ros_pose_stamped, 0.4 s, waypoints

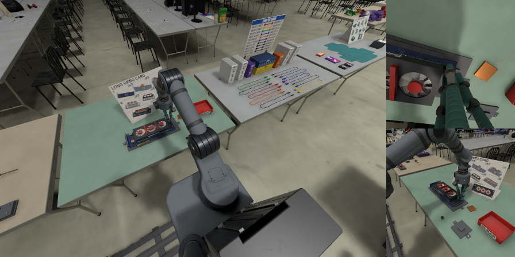R 666 0 47, 0 0 -100, 87 -50 0, 19. Base. Camera 5 135 799, 53 -28 -81, -46 -89 0
pose: {position: {x: 0.6655, y: 0.0002, z: 0.0466}, orientation: {x: -0.865, y: -0.502, z: 0.000, w: 0.002}}
gripper: {position: 0.0190}
base: {forward: 0.0000, left: 0.0000, turn_left: 0.000}

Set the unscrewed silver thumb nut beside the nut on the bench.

pose: {position: {x: 0.6655, y: 0.0002, z: 0.0496}, orientation: {x: -0.865, y: -0.502, z: 0.000, w: 0.002}}
gripper: {position: 0.0090}
